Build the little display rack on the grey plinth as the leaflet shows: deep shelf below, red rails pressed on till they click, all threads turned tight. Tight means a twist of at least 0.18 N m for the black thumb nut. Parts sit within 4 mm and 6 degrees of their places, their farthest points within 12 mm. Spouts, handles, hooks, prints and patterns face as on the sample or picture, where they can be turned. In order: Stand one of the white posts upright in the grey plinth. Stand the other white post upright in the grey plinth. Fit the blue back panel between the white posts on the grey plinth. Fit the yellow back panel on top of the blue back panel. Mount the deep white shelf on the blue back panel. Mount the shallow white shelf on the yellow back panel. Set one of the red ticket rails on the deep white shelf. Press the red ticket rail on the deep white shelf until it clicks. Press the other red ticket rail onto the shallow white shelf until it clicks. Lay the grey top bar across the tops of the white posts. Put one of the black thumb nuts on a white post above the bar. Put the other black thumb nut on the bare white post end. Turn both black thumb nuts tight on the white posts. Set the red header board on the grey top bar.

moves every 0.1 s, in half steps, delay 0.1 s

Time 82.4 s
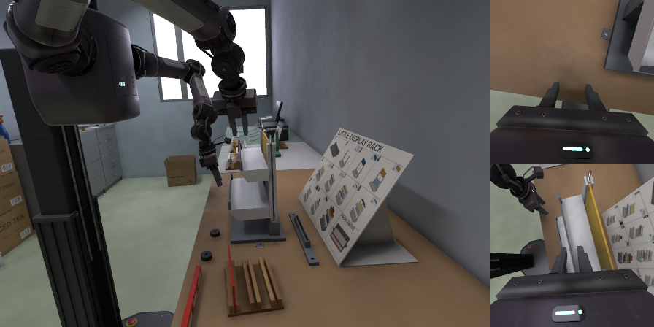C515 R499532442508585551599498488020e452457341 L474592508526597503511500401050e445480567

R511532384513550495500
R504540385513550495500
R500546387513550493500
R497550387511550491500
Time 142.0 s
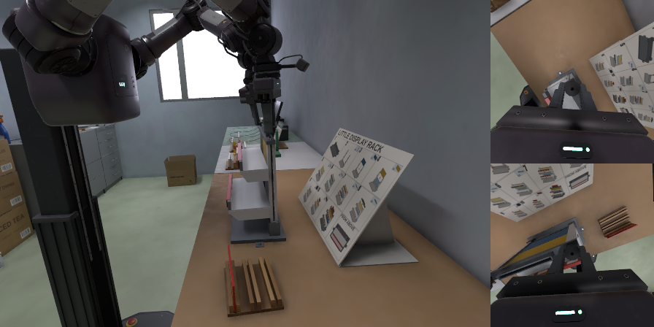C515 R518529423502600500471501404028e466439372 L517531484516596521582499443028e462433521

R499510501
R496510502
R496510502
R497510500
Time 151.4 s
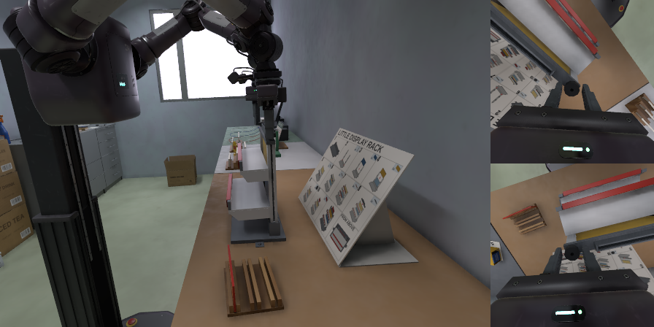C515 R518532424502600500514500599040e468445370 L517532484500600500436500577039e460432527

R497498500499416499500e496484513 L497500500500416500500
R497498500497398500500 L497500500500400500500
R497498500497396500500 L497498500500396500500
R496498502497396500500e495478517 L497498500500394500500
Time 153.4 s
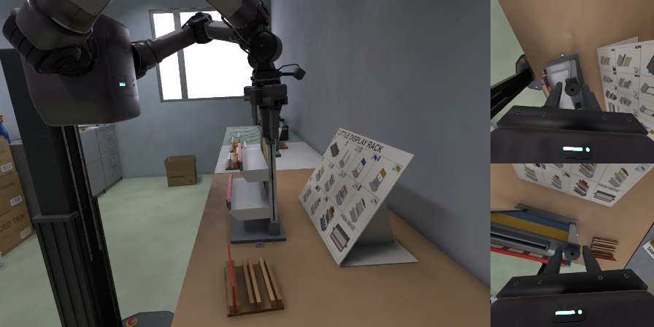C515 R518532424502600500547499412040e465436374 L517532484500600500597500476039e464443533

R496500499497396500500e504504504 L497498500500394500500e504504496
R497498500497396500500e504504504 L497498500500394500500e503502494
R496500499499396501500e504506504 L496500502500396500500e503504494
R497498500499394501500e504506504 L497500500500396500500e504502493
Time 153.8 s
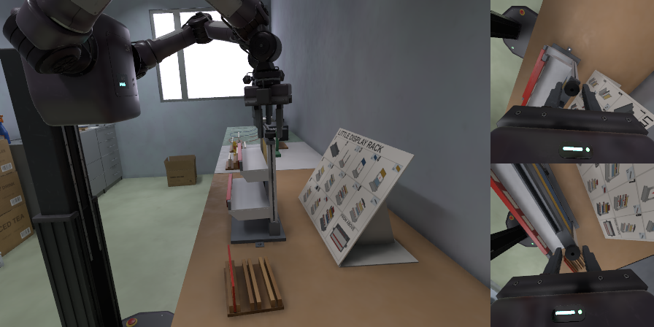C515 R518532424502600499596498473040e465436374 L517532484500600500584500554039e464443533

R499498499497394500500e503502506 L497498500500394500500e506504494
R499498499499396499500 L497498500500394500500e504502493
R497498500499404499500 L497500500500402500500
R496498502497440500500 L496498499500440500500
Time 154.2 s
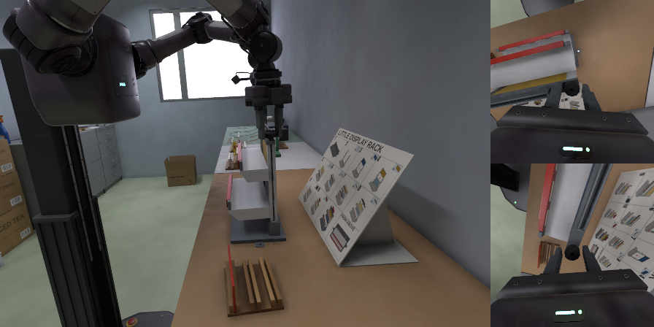C515 R518532423502600500586498551040e465435374 L517532484500600500519500598039e464443533

R496498502499478501500
hold
R499500499500502500460 L497500500500500500461
hold
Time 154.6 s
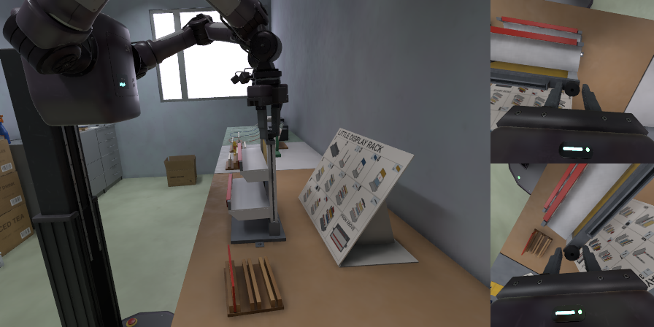C515 R518532424502600500569499572040e464434376 L517532484500600500493500600039e464444534

L497498500
hold
hold
hold
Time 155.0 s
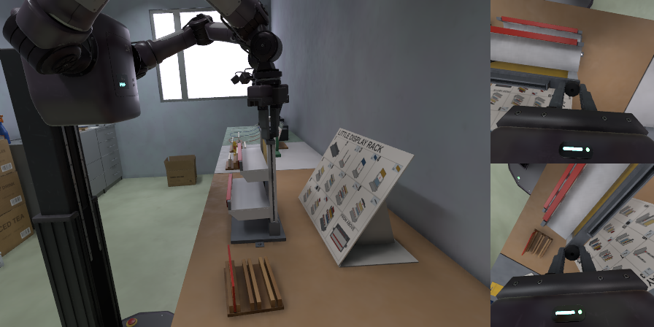C515 R518532424502600499570499572028e464434376 L517532484500600500493500600028e464444534

R496498499501506499500 L496498502500508500500
R496498499501544499500 L497498500500546500500e500488489
R497498500503586500500 L497498500500586500500
R497498500503604500500 L497498500500602500500e495478482
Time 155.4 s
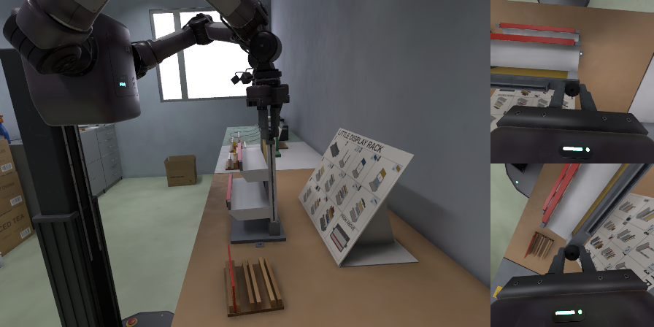C515 R518532424502600500579499561028e464435375 L517532484500600500508500600028e464443533

R497498500503606500500 L496498499500606500500
R497498500503606500500 L496498499499606499500
R497498500501606499500 L496498499497606500500
R497498500501606499500 L496498499499608501500e501494490
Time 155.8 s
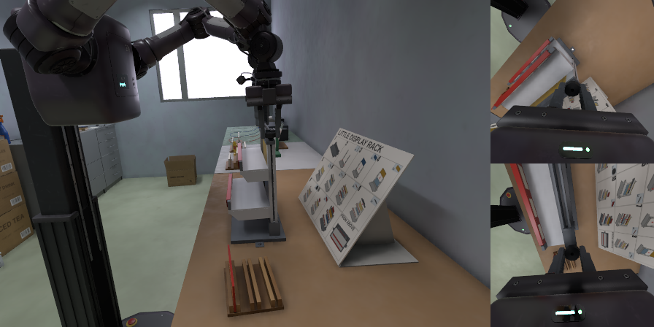C515 R518532424502600500599498485028e467440372 L517532484501600501577499564028e462438531

R497498500503606500500e504510501 L496498499499608501500e506506494
R497498500501604499500e503502506 L496498499499606501500
R496498502501604499500e503500506 L494498500499606501500e506506494
R497498500501606499500e503502506 L494498500500606503500
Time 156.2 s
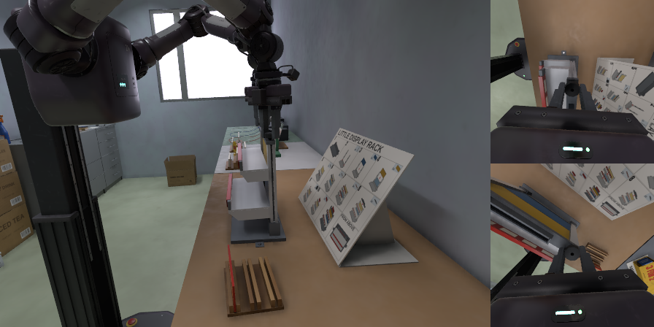C515 R518532424502600500557499418028e468443371 L517532484501600500599499487028e461436530

R497498500501606499500e503502506 L497498500500606503500e505504491
R497498500501606499500e503502506 L497498500500606503500e507510496
R497498500501606499500e503502506 L494498500500606503500
R497498500501606499500e503502506 L494498500499606501500e506504494
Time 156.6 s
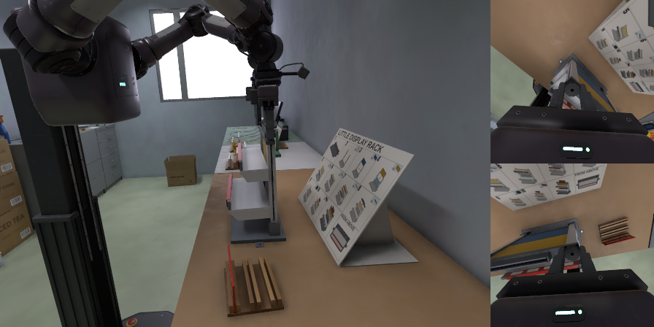C515 R518532424502600500479500402028e468443371 L517532484501600500558500419028e462437530

R496498499501606499500e502500507 L496498502500606500500e506510497
R497498500501606499500e503502506 L497498500500606500500e506508494
R497498500501606499500e504506504 L497498500499606501500e506506494
R497498500501606499500e503502506 L497498500499608501500e506502494
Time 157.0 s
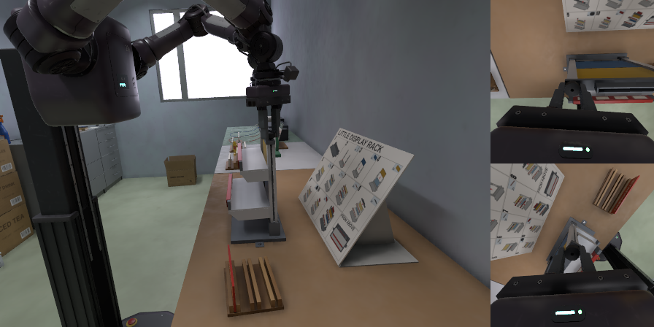C515 R518532424502600500415502448028e467443371 L517532484501600500481501402028e462437530

R497498500501606499500e503504506 L496498499499608501500e506506497
R496498499503606500500e503502506 L496498499499606501500
R497498500503606500500e503502506 L496498499499606501500e504506496
R497498500501606499500e503500508 L494498500499606501500e507512501
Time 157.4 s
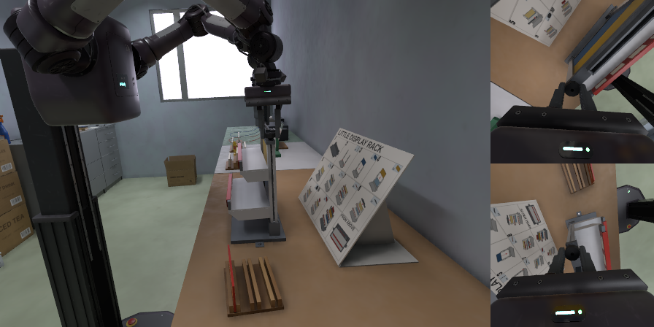C515 R518532424502600500404502526028e467443370 L517532484501600501415501447028e461436529

R497498500503606500500e504504507 L494498500497606503500e504506496
R497498500503606500500e503502506 L496498499499606504500e506506494
R497498500501606499500 L496498499500606503500
R497498500503604500500e508518500 L496498502500606503500
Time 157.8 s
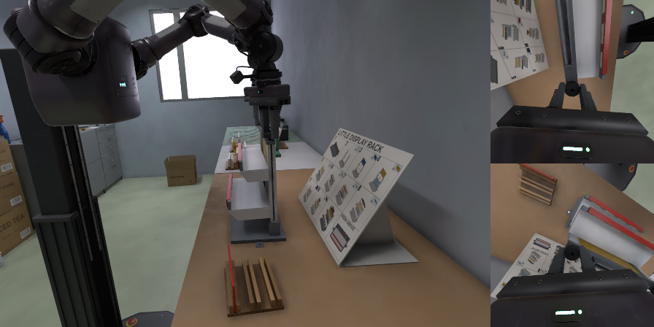C515 R518532424502600500453501588028e467443371 L517532484501600500404501526028e462437530

R496498499503598500500 L494498500500600503500
R496498499501562499500 L494498500501562501500
hold
R497498500
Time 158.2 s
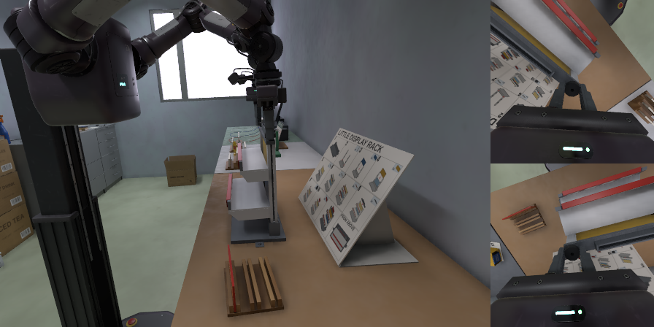C515 R518533423502600500518500598028e468447369 L517532484501600500441500581028e460433528

R497498500500500500500 L496498502499500501500
hold
hold
R497498500500500500512 L497498500501500501511
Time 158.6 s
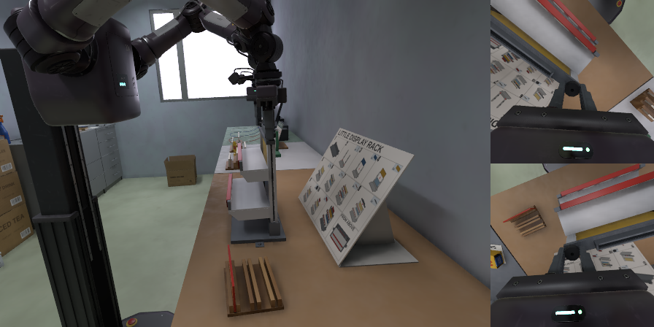C515 R518533424502600500519500598028e469447369 L517532484501600500442501581028e460433528

hold
hold
hold
hold
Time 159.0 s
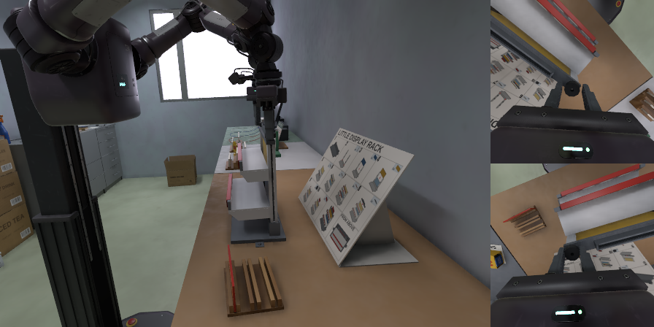C515 R518532423502600500519500598035e469447369 L517532484500600500442500581039e460433527

hold
R497498500500492500500 L497498500500492500500
R497498500499456499500 L497498500500456500500
R497500500499416499500e496480513 L497498500499416499500
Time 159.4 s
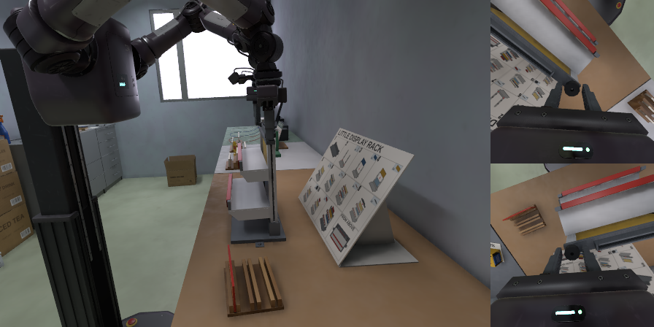C515 R519532423502600500512500599040e469447369 L517532484500600500436500577039e460433527

R496498502497398500500 L496500502499398499500
R496498502497396500500 L496500502500396500500
R496498502497396500500 L499498501500396500500
R499498499497394500500e495478517 L497498500500394500500
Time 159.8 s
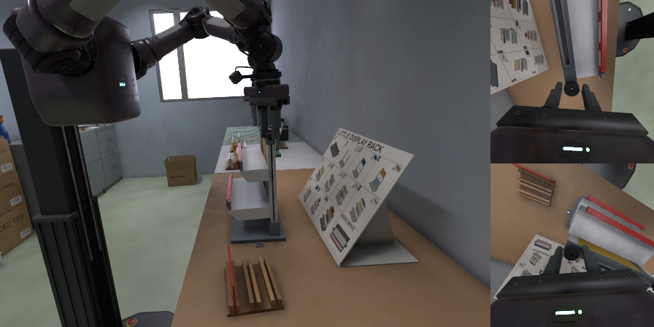C515 R518533424502600500439502579040e467442371 L517532484500600500401500511039e462438531

R499500499497394500500 L496500499500394500500
R497498500497396500500 L497500500500396500500e507514498
R496498502497396500500e499494510 L497498500500396500500e506506494
R496498499499396499500 L497496500500396500500e504502493
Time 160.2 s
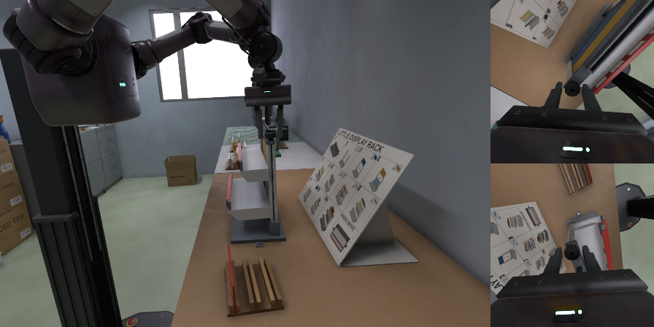C515 R518533424502600499402502521040e466437374 L517532484500600500418500443039e464443533

R497500497499396501500e503502506 L497498500500396500500e503502494
R499498499497396500500e507510504 L497500500501396499500e504502493
R497498500497396500500 L497500500501396499500e506504494
R497498500497394500500e504506504 L497498500500394500500e504502493
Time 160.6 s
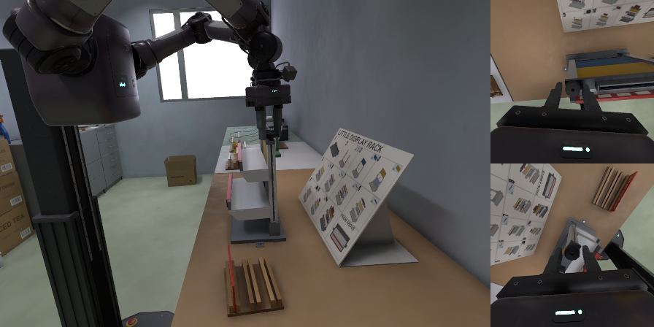C515 R518532423502600500423501436040e465437374 L517532484500600500494500400039e464443533

R497498500499394499500 L497498500500394500500e503504494
R496500499497396500500e504506504 L497498500500396500500e504502493
R497498500497396500500 L496498499500396500500e504502496
R497500500499396501500e504504504 L497500500500394500500e503502494
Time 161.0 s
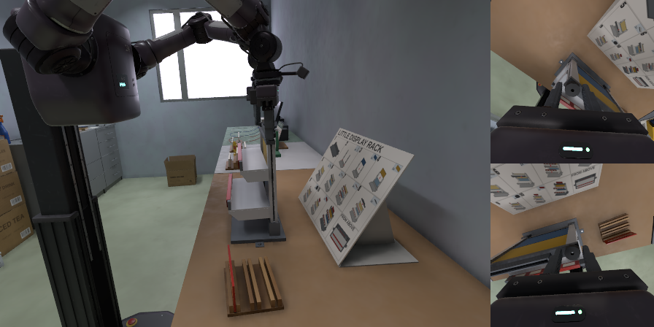C515 R518533424502600499494499400040e465437374 L517532484500600500568500426039e464443533

R497498500497396500500e506512500 L497500500500394500500e503504494
R497498500499396499500 L497498500500396500500e503502494
R497498500499394499500e503500506 L497498500500396500500e504504496
R496498499497394500500e506504506 L497498500500396500500e504502493
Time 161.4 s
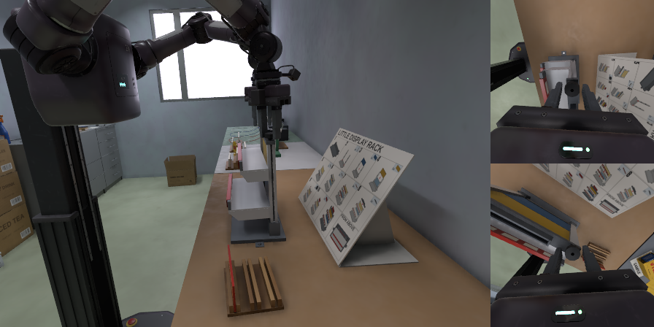C515 R518532424502600500567498426040e465436374 L517532484500600500600500498039e464443533

R496500499497396500500e506508506 L497498500500394500500e504504493
R497498500497396500500 L497498500500396500500e504502493
R497498500497396500500e504504507 L497500500500396500500e504504496
R497498500497396500500 L496500502500396500500e504502493
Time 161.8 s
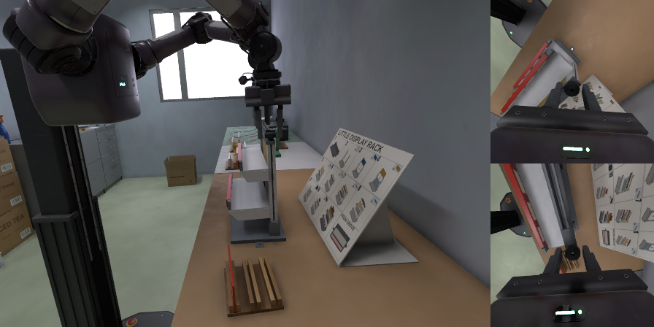C515 R518532423502600499600498498040e465436374 L517532484500600500571500571039e464443533

R497500500499394501500 L496500502500394500500e503502494
R497498500497402500500 L497498500500402500500
R496498499499440499500 L497498500500440500500
R497498500500480500500 L497498500500480500500
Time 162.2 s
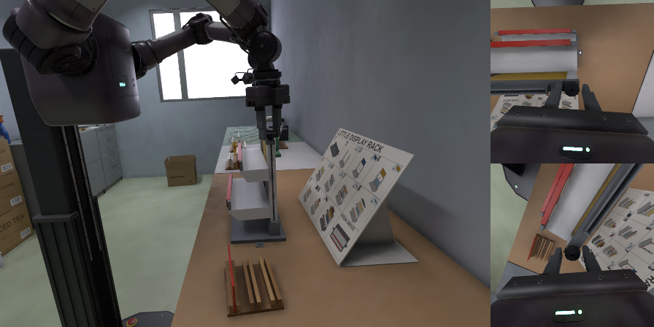C515 R518532424502600499575499566040e464433376 L517532484500600500504500600039e464444534

hold
R499500499500502500460 L496498499500500500461
hold
R497498500500500500500
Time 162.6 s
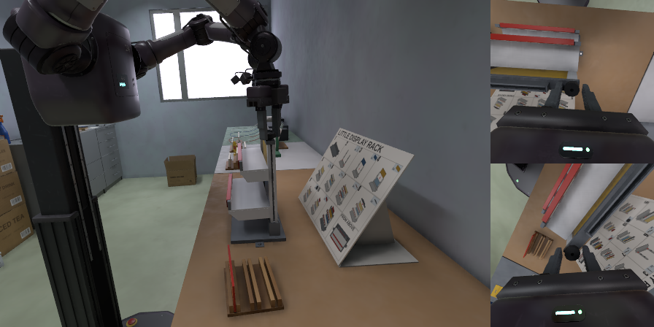C515 R518533423502600500573499568040e464433376 L517532484500600500500500600038e464444534

hold
hold
hold
R497498500500508500500 L497500500500508500500
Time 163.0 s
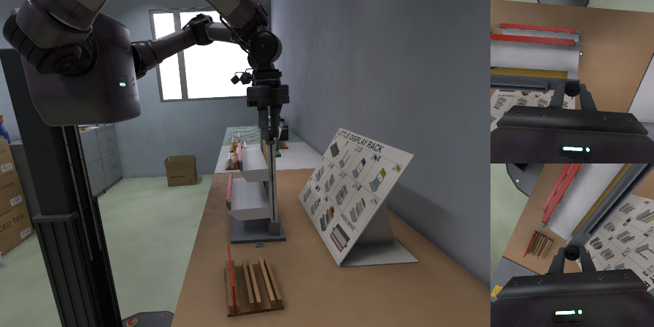C515 R518532424502600500573499569028e464433376 L517532484500600500500500600028e464444534

R497498500501544499500 L497500500500546500500
R497498500503584500500 L497500500500584500500e497482486
R497498500503602500500 L497500500500600500500
R497498500503606500500 L497500500500606500500
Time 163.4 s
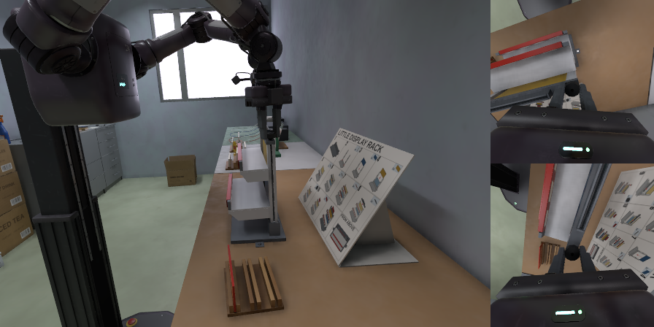C515 R518533424502600500595498531028e465435375 L517532484500600501543500590028e464442533

R497498500503606500500 L497500500497606500500e495482485
R497498500501606499500 L496500499497604500500
R497498500501604499500 L496500499499604501500e503498491
R497498500503604500500 L496500499499606501500
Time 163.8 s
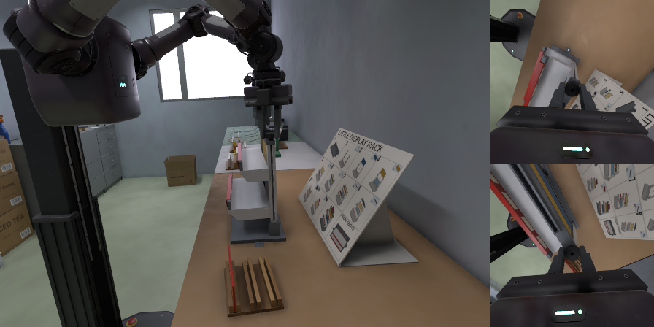C515 R518533424502600499588498452028e467441372 L517532484501600501595499532028e462437530

R497498500503604500500e504508501 L496500499499606501500e504502496
R496498499501606499500 L496500499499604501500e506508497
R496498502501606499500e502498507 L494500500499604501500e506506494
R497498500501606499500 L494500500500604503500e506508494
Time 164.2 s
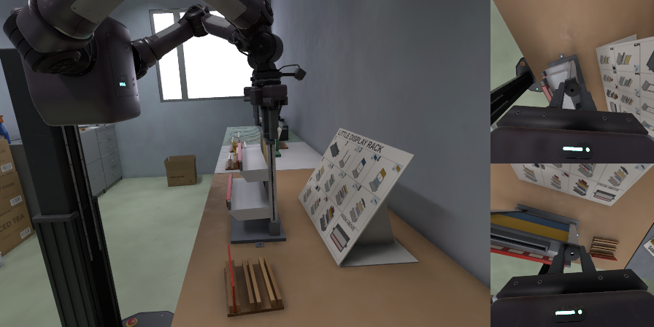C515 R518533423502600500536499407028e468444370 L517532484501600500593499463028e462437530

R497498500501604499500e502498507 L496500502500606503500
R497498500501604499500 L497500500500606503500e507506493
R497498500501606499500e502498507 L494500500501604501500e510512498
R497498500501606499500 L496500502499604501500
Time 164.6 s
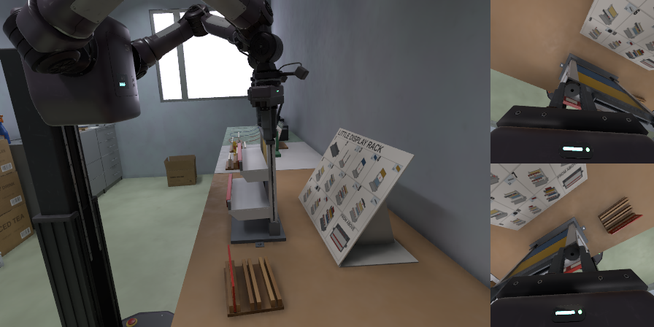C515 R518533423502600500448501414028e468444371 L517532484501600500527500404028e462437530

R497498500501604499500e503504506 L496500502499604501500e504502493
R496498499501604499500e502500507 L496500499500604500500e504506493
R497498500501606499500e502500507 L496500499499606501500e507508496
R497498500503606500500e503502506 L497500500499606501500e506506494
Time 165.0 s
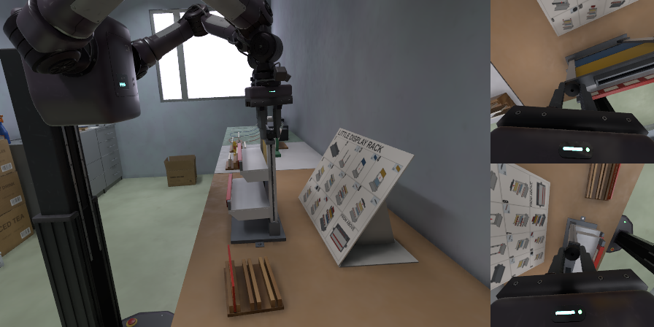C515 R518533424502600500402502478028e468443371 L517532484501600501450501414028e462436530

R497498500503604500500e502500507 L497500500499604501500e506506497
R497498500501604499500e503502506 L494500500499604501500e506508497
R497498500501606499500e503502506 L494500500499604501500e504504496
R497498500503606500500e503502506 L497500500499606504500e507508496
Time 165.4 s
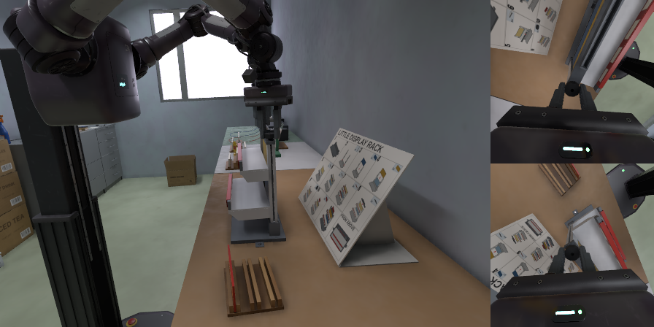C515 R518533424502600500417502555028e468443371 L517532484501600501403502476028e462437530

R497498500503606500500e503500506 L497500500500606503500
R497498500501606499500e503504506 L494500500500604503500
R497498500501604499500 L494500500500604503500
R497498500503598500500e507518498 L496500502500598503500
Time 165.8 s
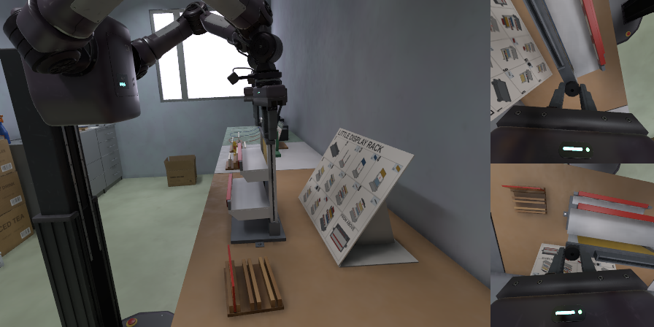C515 R518533424502600500483501599028e468443371 L517532484501600500416501554028e461435529

R497498500501560499500 L497498500500560503500
R497498500500520500500
hold
L496498502500500500500
